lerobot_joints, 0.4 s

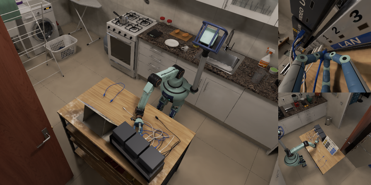R joints 6 62 89 133 72 4, 700 101 56, 78 62 -6, 8 -19 -98, 4, tips 0 -13 146, 5 4 142, -5 10 142. Torso joints 291. Base. Camera 1480 641 1574, -56 -41 -72, -64 77 6
{"j1.pos": 5.6, "j2.pos": 62.0, "j3.pos": 89.4, "j4.pos": 133.2, "j5.pos": 71.8, "j6.pos": 4.5, "grip.pos": 3, "thumb_x.pos": 0.0, "thumb_y.pos": -13.0, "thumb_z.pos": 145.8, "index_x.pos": 5.0, "index_y.pos": 3.7, "index_z.pos": 142.2, "middle_x.pos": -4.5, "middle_y.pos": 9.7, "middle_z.pos": 142.3, "t1.pos": 290.9, "forward.pos": 0.0, "left.pos": 0.0, "turn_left.pos": 0.0}

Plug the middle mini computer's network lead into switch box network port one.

{"j1.pos": 5.6, "j2.pos": 55.8, "j3.pos": 96.3, "j4.pos": 132.0, "j5.pos": 66.4, "j6.pos": 6.1, "grip.pos": 0, "thumb_x.pos": -1.0, "thumb_y.pos": 2.9, "thumb_z.pos": 137.0, "index_x.pos": -0.5, "index_y.pos": 2.5, "index_z.pos": 139.7, "middle_x.pos": 8.1, "middle_y.pos": -8.7, "middle_z.pos": 128.8, "t1.pos": 290.9, "forward.pos": 0.0, "left.pos": 0.0, "turn_left.pos": 0.0}
